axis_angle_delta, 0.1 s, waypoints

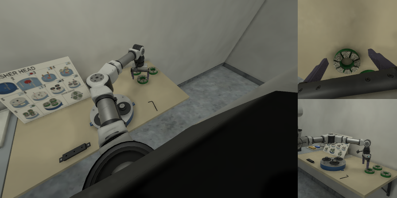R 832 -274 71, 1 0 -100, 48 88 0, 110. Base. Camera 234 -33 605, 54 -29 -79, -47 -88 0

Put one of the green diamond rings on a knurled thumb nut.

position: 0.1 -0.1 -0.3; rotation: 0.68 0.72 -0.12 0.5
base: 3.3 -2.7 -0.1
